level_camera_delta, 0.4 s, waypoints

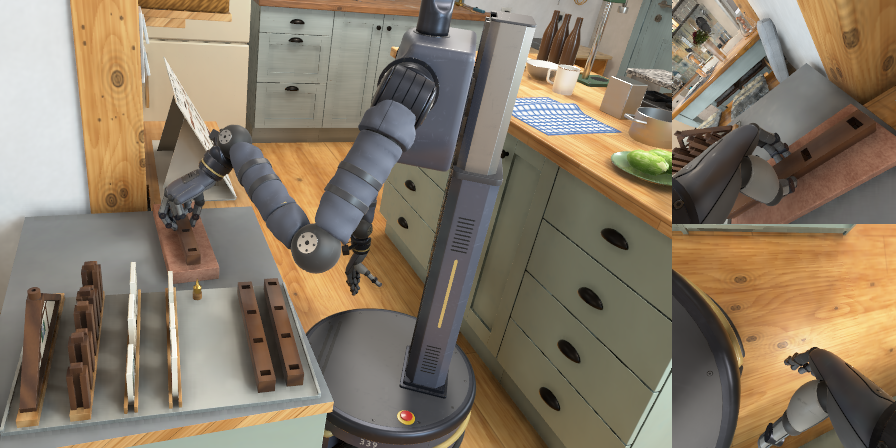R 235 1125 1623, 60 74 -31, -61 67 44, 96, tips 15 -12 123, 21 106 124, 4 106 125, -13 107 122, -28 104 102. L -266 656 1131, -1 100 1, 93 1 37, 22, tips 15 -28 124, 24 -65 126, 6 -65 125, -10 -43 56, -22 -42 51. Base. Camera 1413, 6 48 88, 99 -12 0

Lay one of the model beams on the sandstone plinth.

R500500500 L500506500500500500486t500495499i500502499m500502499r500500500l501500500 B500500500
